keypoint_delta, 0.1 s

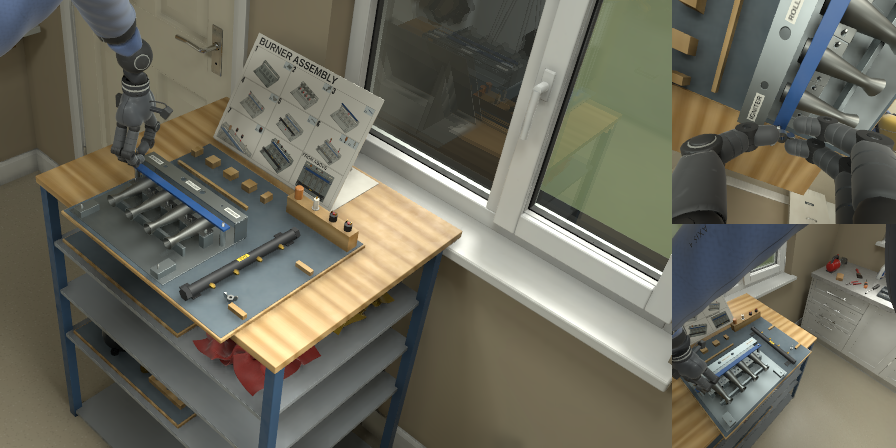R -333 1128 1601, 0 100 0, -35 0 -94, 10, tips 0 -17 159, 15 19 158, -15 12 161. Base. Camera 2131, 7 62 78, 99 -12 0

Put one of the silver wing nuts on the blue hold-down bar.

R498500501494501492501501510t500504498i500501500m500494497 B500500500
